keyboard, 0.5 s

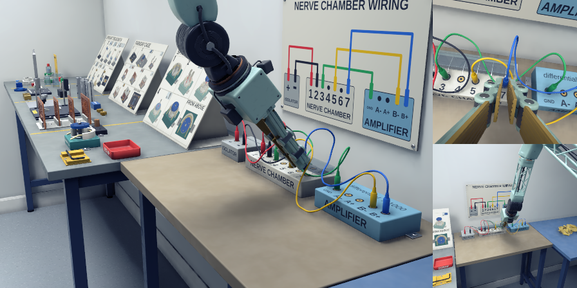R 172 318 1028, 59 76 27, 43 -1 -90, 10. Camera 405, 0 27 96, 100 1 0

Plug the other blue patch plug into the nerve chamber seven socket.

> d15 f1 w7 x10
